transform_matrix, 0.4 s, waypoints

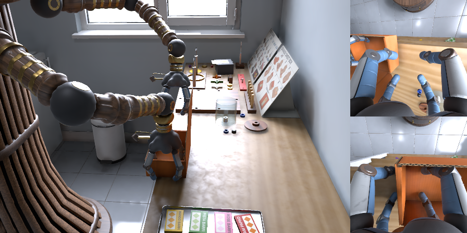R 617 -107 22, 0 -2 -100, 69 73 -2, 97, tips 0 -59 179, 58 -1 179, 0 58 178, -59 0 179. L 621 215 123, -1 -35 -94, -71 67 -24, 86, tips 0 53 179, 52 0 179, 0 -52 179, -53 0 179. Base. Camera 798 -1160 799, -12 88 -45, 99 11 -3
right matrix: -0.725 0.689 -0.003 0.617 0.688 0.725 -0.019 -0.107 -0.011 -0.016 -1.000 0.022; gripper: 0.097; thumb: 0.000 -0.059 0.179; index: 0.058 -0.001 0.179; middle: 0.000 0.058 0.178; ring: -0.059 0.000 0.179
left matrix: -0.709 -0.705 -0.008 0.621 -0.660 0.667 -0.346 0.215 0.249 -0.240 -0.938 0.123; gripper: 0.086; thumb: 0.000 0.053 0.179; index: 0.052 0.000 0.179; middle: 0.000 -0.052 0.179; ring: -0.053 0.000 0.179
base: 0.000 0.000 0.000

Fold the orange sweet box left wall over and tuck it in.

right matrix: -0.727 0.687 -0.004 0.618 0.686 0.726 -0.049 -0.111 -0.031 -0.039 -0.999 0.014; gripper: 0.103; thumb: 0.000 -0.058 0.179; index: 0.057 -0.005 0.179; middle: -0.002 0.063 0.180; ring: -0.059 -0.001 0.179
left matrix: -0.707 -0.707 -0.013 0.701 -0.590 0.600 -0.540 0.224 0.390 -0.374 -0.842 0.153; gripper: 0.090; thumb: 0.000 0.055 0.179; index: 0.055 0.000 0.179; middle: 0.000 -0.055 0.179; ring: -0.055 0.000 0.179
